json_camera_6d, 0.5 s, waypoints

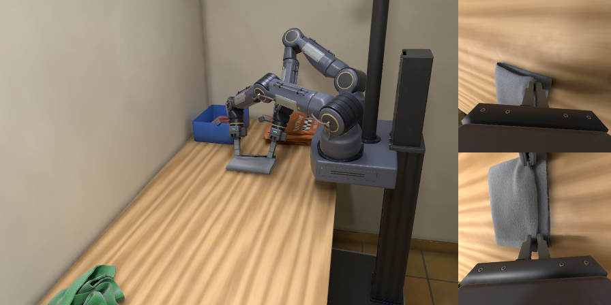R 184 13 1820, -27 96 8, 28 -1 96, 11. L 39 3 1864, 4 100 -1, 28 0 96, 4. Base. Camera 809, -5 -91 -41
{"right": {"position": [0.184, 0.013, 1.820], "rotation": [-0.923, -0.279, 0.264, 0.277, -0.006, 0.961], "gripper": 0.011}, "left": {"position": [0.039, 0.003, 1.864], "rotation": [-0.960, 0.037, 0.277, 0.277, -0.004, 0.961], "gripper": 0.004}, "base": [0.000, 0.000, 0.000]}

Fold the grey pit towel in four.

{"right": {"position": [0.185, 0.010, 1.823], "rotation": [-0.923, -0.278, 0.265, 0.277, -0.005, 0.961], "gripper": 0.026}, "left": {"position": [0.040, 0.000, 1.866], "rotation": [-0.960, 0.037, 0.277, 0.277, -0.006, 0.961], "gripper": 0.028}, "base": [0.000, 0.000, 0.000]}
